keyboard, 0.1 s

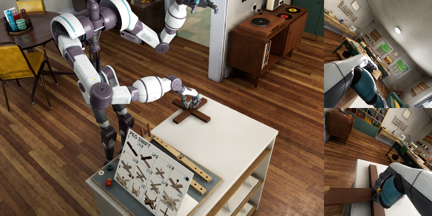R 110 1279 1566, -1 100 0, 96 0 29, 13, tips 21 42 152, 33 69 154, 7 81 153. L 219 768 1869, 2 12 -99, -100 2 -2, 119, tips 21 13 152, 30 -130 154, 6 -130 154. Base. Camera 1329, -4 64 77, 100 6 0

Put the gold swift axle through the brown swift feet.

R> d1 w1 e9 x13
